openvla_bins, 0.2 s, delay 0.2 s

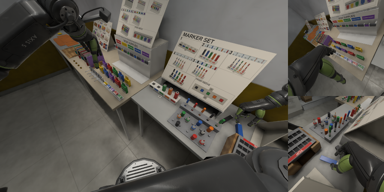R 518 137 498, -4 92 39, -86 -23 46, 18, tips 15 24 124, 15 70 125, 6 43 74, -10 40 66, -21 39 60. L -213 -171 446, 0 66 75, 21 73 -64, 96, tips 15 12 123, 21 -106 124, 4 -106 125, -13 -107 122, -28 -104 102. Base. Camera 524, 0 -66 -75

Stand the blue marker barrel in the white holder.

131 139 140 128 128 128 47 128 128 128 128 128 128 128 128 128 128 128 128 128 128 128 128 128 128 128 128 128 255 128 128 128 128 128 128 128 128 128 128 128 128 128 128 128 128 128 128
